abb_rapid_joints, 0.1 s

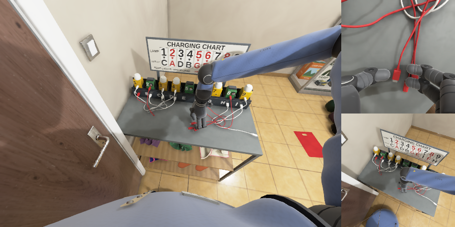R joints 99 35 -119 121 -65 -6 -26, 607 -149 20, 0 0 -100, -94 -33 0, 32, tips 0 -28 158, 15 26 160, -15 27 160. Torso joints 702. Base. Camera 132 -3 711, 62 2 -79, 3 -100 0
MoveAbsJ [98.7,34.8,-119.4,121.1,-65.4,-6.3,-26.2], vmax, fine, tool0;
g_MoveTo 31.9;
Set_thumb [0.0,-27.9,158.5];
Set_index [15.2,26.4,160.1];
Set_middle [-15.2,26.5,159.7];
Set_torso [701.9];
Set_base [0.0,0.0,0.0];

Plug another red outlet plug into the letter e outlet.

MoveAbsJ [98.5,34.8,-119.4,121.0,-65.3,-6.4,-25.8], vmax, fine, tool0;
g_MoveTo 26.7;
Set_thumb [0.0,-23.9,158.5];
Set_index [15.2,22.4,160.1];
Set_middle [-15.2,22.5,159.7];
Set_base [-0.1,-0.1,0.0];
